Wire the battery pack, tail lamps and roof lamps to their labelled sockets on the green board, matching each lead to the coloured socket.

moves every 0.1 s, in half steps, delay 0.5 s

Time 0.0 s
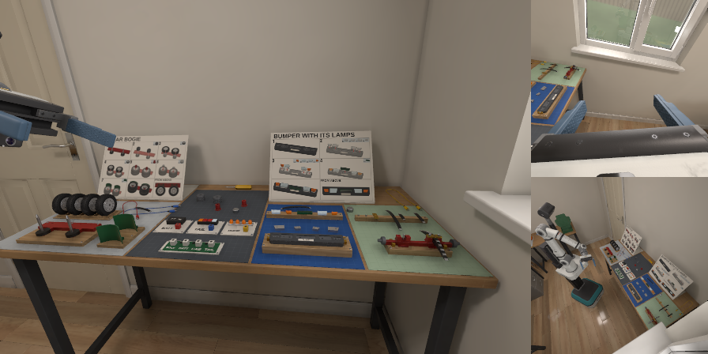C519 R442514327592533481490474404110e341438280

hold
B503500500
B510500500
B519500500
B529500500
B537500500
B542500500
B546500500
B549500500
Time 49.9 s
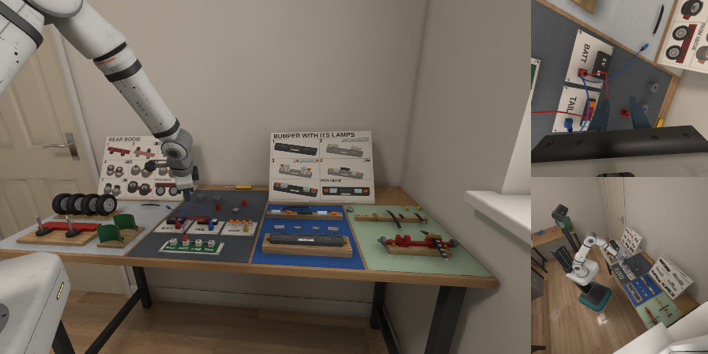C519 R428583447484586549456450574032e413461363

R464504532506446481500
R464504532509446482500
R464506532510446484500
R464506532511446486500
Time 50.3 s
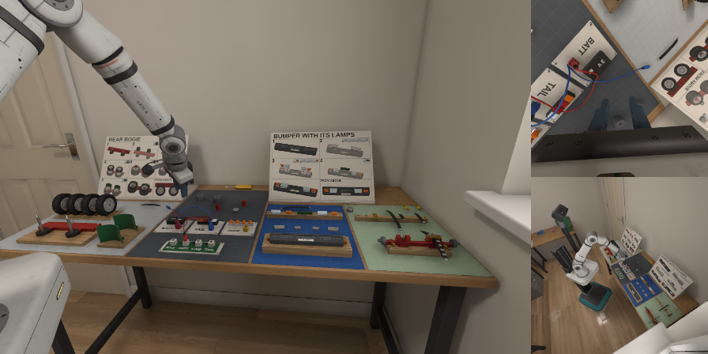C519 R421583454481588544423459549032e410463368

R464510530512446485500
R465512529515446486500
R466514531517446489500
R466514531518446491500
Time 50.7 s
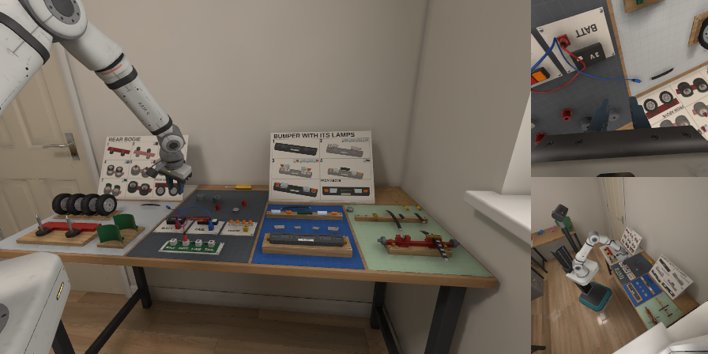C519 R414584460477588541407468516032e408467373

R467518528520446490500
R469524527522448491500
R471526526523452493500
R473528523520460494500
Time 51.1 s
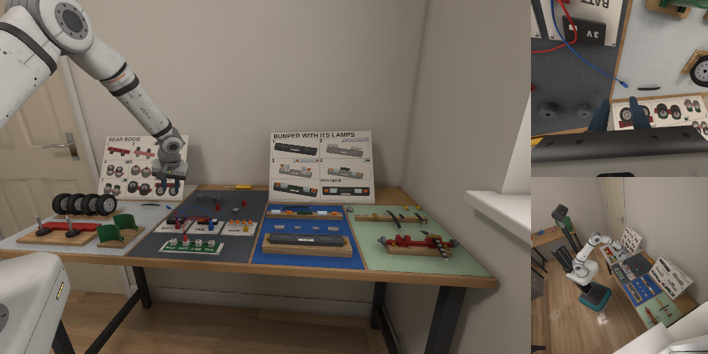C519 R406587466470587539406479474032e406472378

R478526518516470496500
R486520512513480498500
R493514508506488499500
R496508505
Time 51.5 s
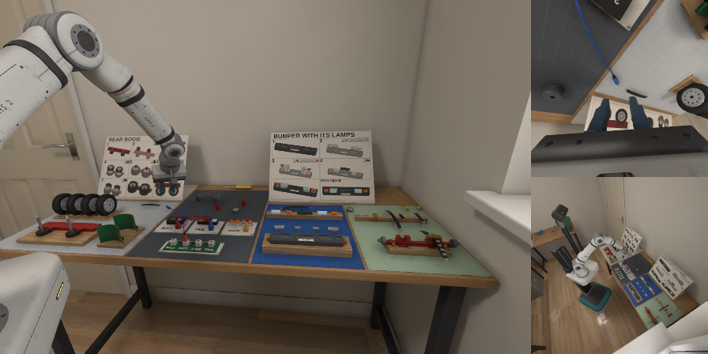C519 R400592473461583539422492438032e406479384

hold
hold
hold
hold
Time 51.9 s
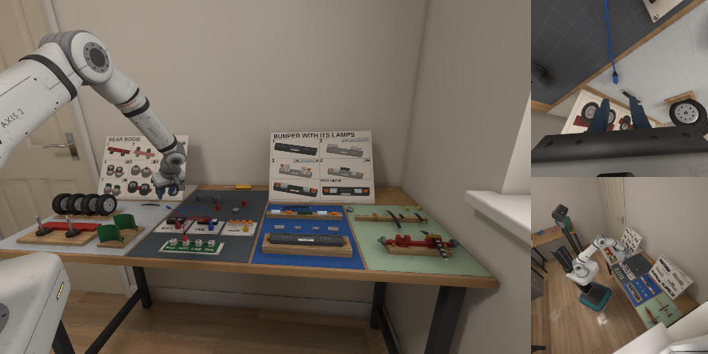C519 R396596476456581539434500425032e406484388

R504510498502502499490
R507522496502504499500
R510538497500506500500
R511548499500508500500
R506544499
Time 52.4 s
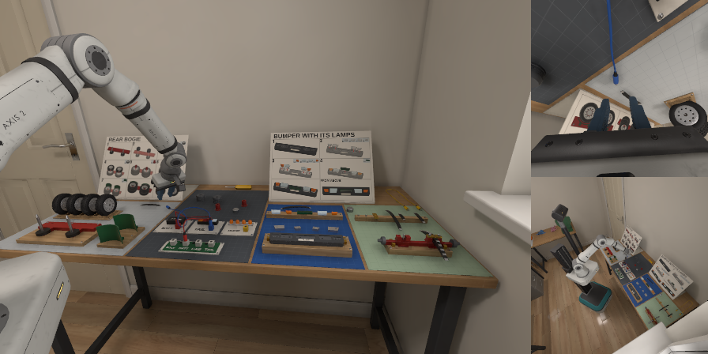C519 R396597476456581538434500425032e406485388

R502530499502504499500
R500514500
R500504500
hold
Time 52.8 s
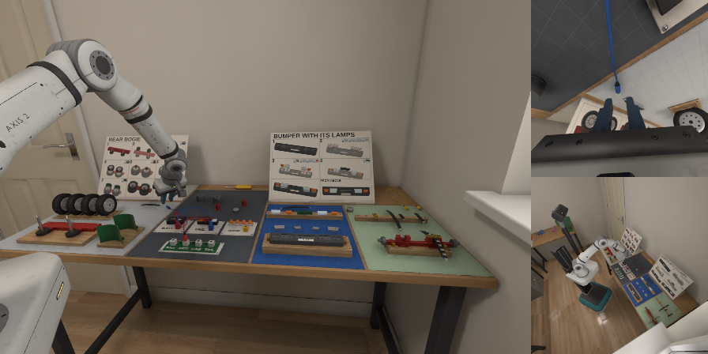C519 R398606475458581541431500428022e407488390

R500502500500500500478
hold
hold
hold
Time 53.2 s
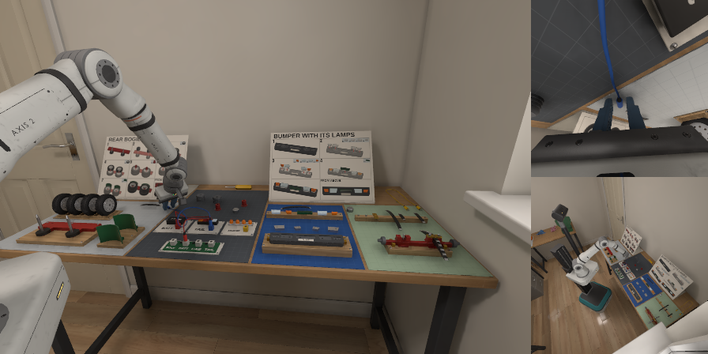C519 R398608475458581542430501429022e408491392

hold
hold
hold
hold
R502488499500502500500
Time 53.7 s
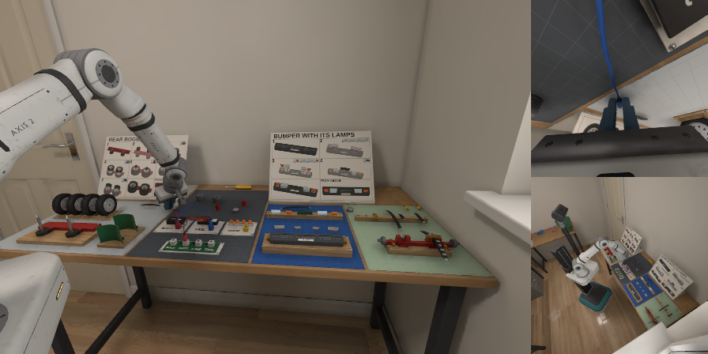C519 R398608475458581542430501429009e408491392

R502472499498504501500
R506454495497512504500
R510446488494520505500
R516442483491532509500
R520442478488542513500
R525446474488550515500
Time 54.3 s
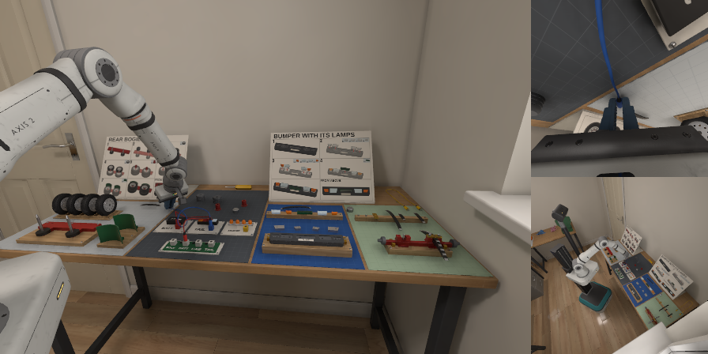C519 R398606475459581543429500430009e407489390

R527452470487552518500
R528458468488554520500
R530460467489552522500
R533464463491552522500
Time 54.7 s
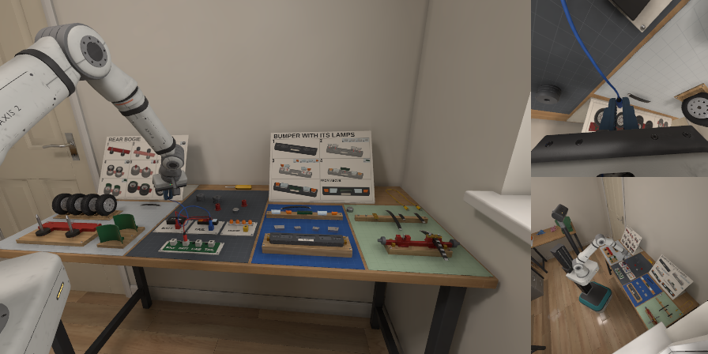C519 R402592471465581548413490453009e407478383

R536470461492552524500
R537476459491550527500
R537480459492550529500
R536482457495550530500
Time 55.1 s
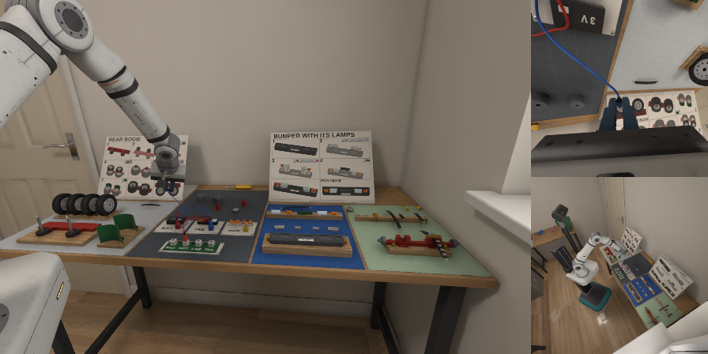C519 R408583464472580553404472491009e407468374

R538484456495548530500
R538488456494546532500
R538492456495546534500
R539494453495546534500
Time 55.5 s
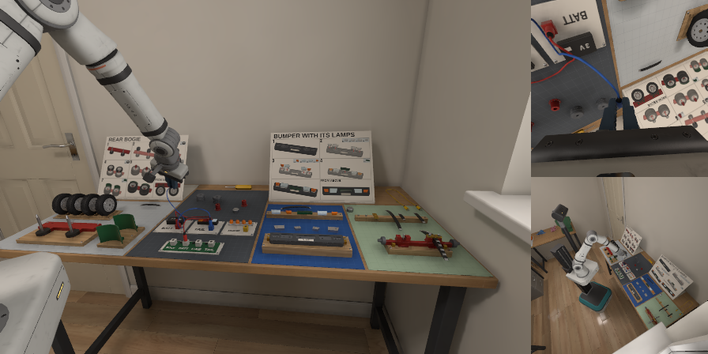C519 R417578455478578559416454529009e408461366

R539494453496546536500
R537496454494544537500
R538498456495544539500
R538500456495542539500
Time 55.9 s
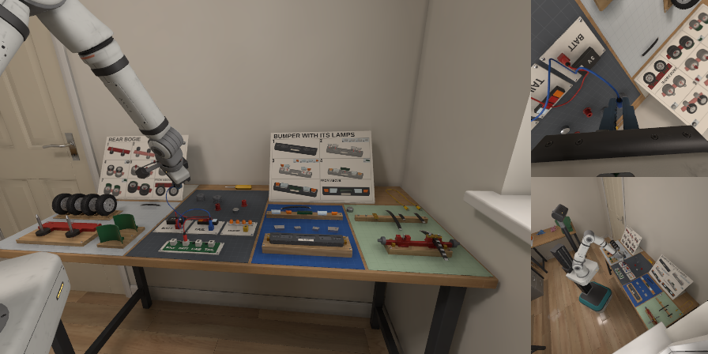C519 R424576446480575563441439553009e412457359

R537502454495540539500
R537504454496540540500
R537506454495540543500
R537510454495538543500
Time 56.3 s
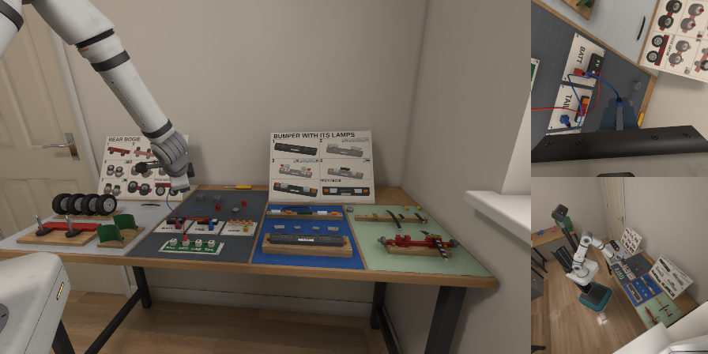C519 R433575435482571568486430570009e416455353

R535514455493538544500
R535516458493536544500
R535518458493536544500
R534526460491536545500
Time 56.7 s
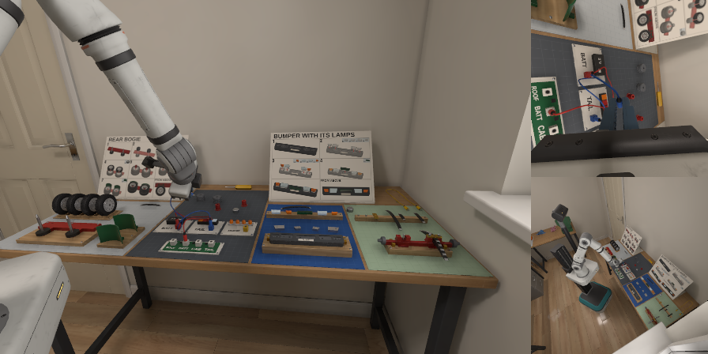C519 R440575426481568571524433571009e422455349

R532530461492534547500
R529536465492532547500
R527540468491530545500
R520540474493526539500
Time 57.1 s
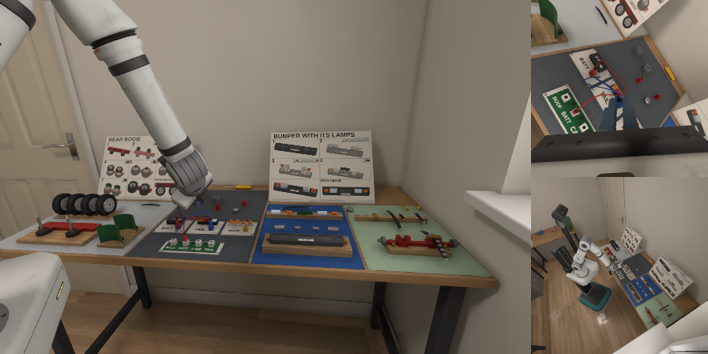C519 R449580415478564574566454559009e430457346

R516538478494520532500
R511530483495514521500
R508520489497508513500
R503510496
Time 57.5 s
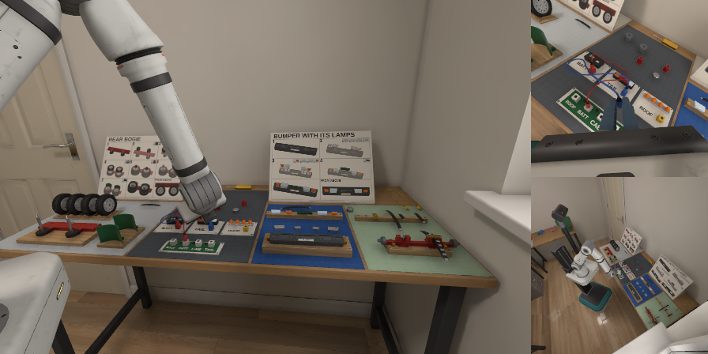C519 R455588408474560576589485542009e442464345

R502504499498500501500
R500500500
R498498501500500500500
R500500500
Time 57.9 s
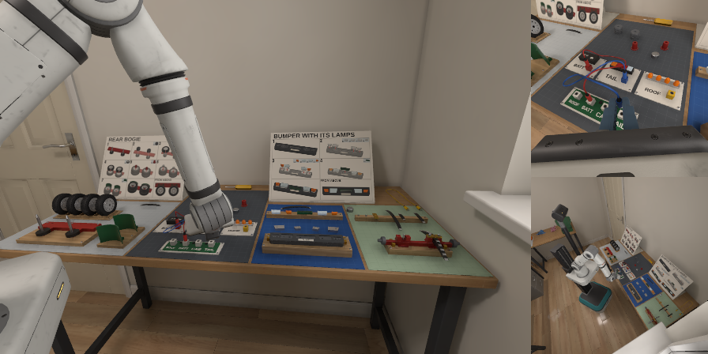C519 R457593405473558577594499535009e449470345

R501510502
R501518502
R501524502
R501524502
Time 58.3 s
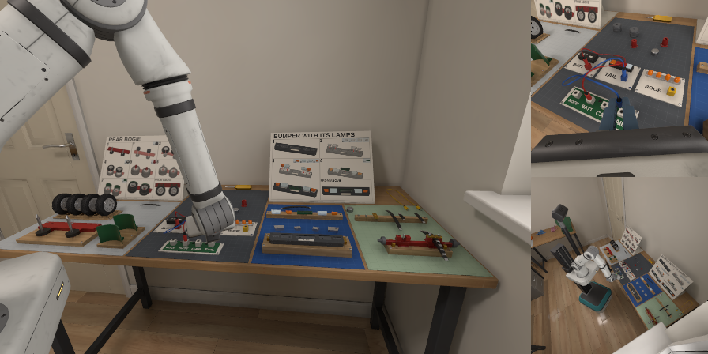C519 R457594405472558576594499534009e449471345

R500522500
R500518500
R500514500
R500514500500500500500
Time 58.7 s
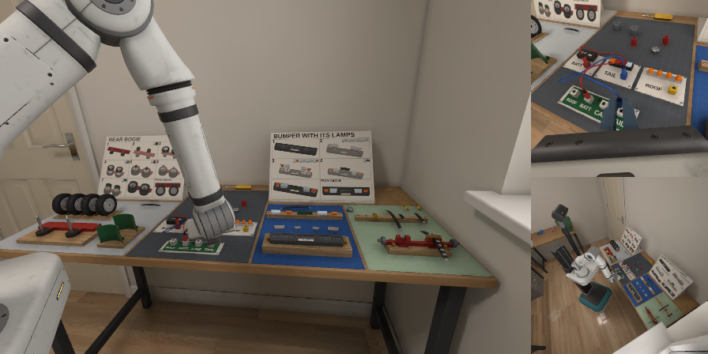C519 R457598405472558576594499535009e451474347

R500516500
R500520500
hold
hold
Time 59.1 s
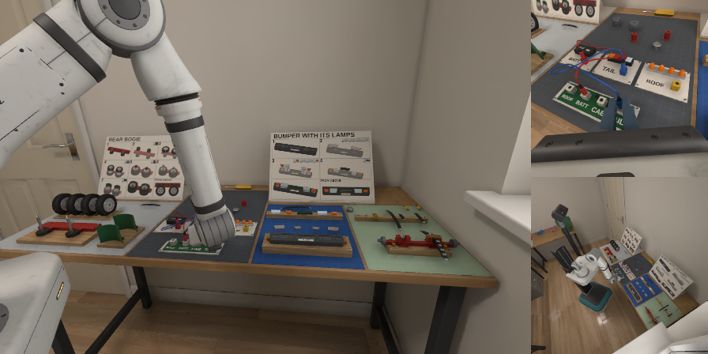C519 R457601405472557577594499535009e454477348

hold
R500506500
R500502500496500500511
hold
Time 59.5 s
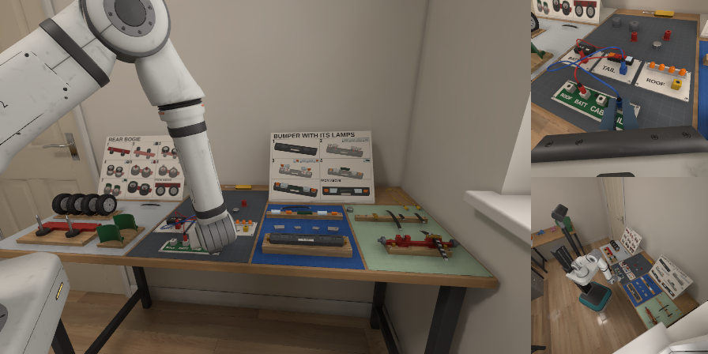C519 R457602405472556578594499535009e455479348

hold
hold
hold
hold
hold
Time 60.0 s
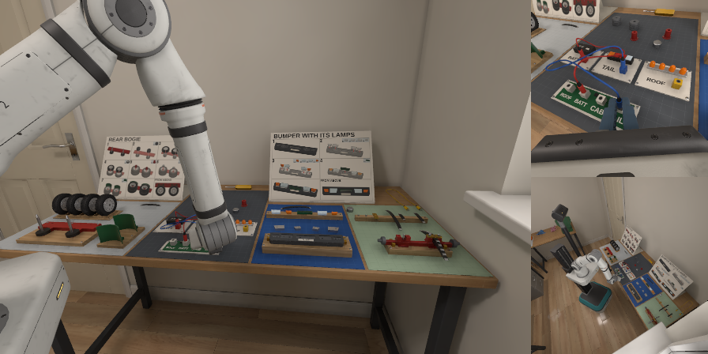C519 R457602405472557577594500535009e455478348

hold
R502490490
R503476480
R502452474495500498500
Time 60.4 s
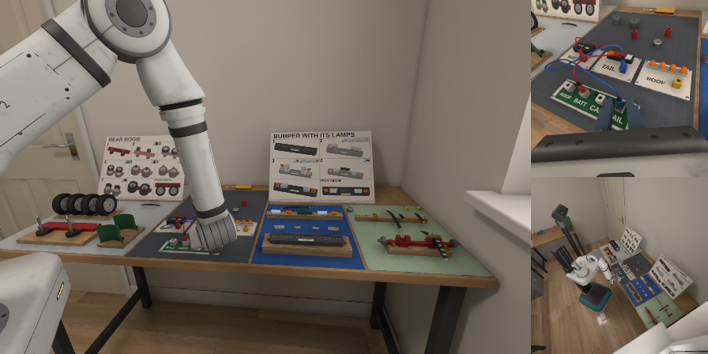C519 R458602405472558577594500535020e455478348

R495432473488498499500
R480410479481496498500
R467398488475494499512
R445398503470492498500
R428410512467492497500
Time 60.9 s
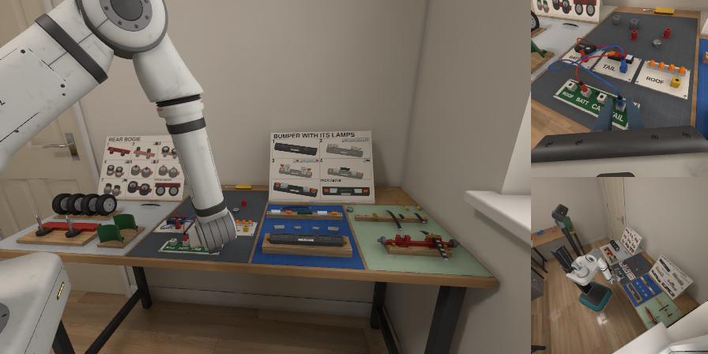C519 R458599402472558576594500535020e452473344

R409426520467492497500
R397444523466492499500
R388462526465494498500
R382474529467494497500
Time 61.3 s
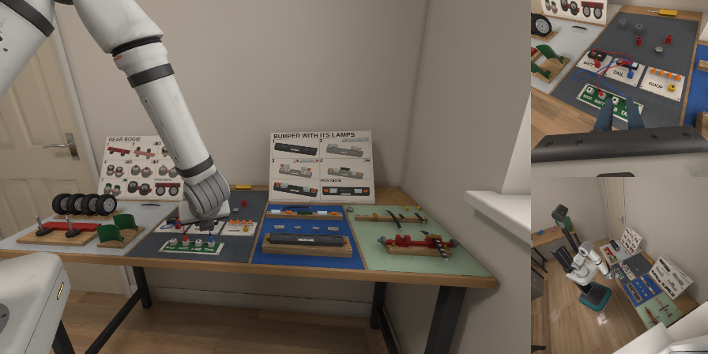C519 R451576399470572563592505538025e430453336

R378482529468492494500
R378490529469492491500
R380494532478494484500
R380496534494494479500
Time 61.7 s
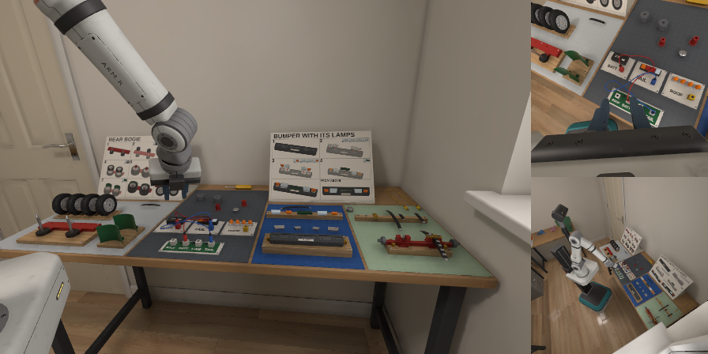C519 R432564403469584544591512540032e408444332

R382494538511496478500
R384492541521500480500
R395492540526502485500
R410494535524500490500
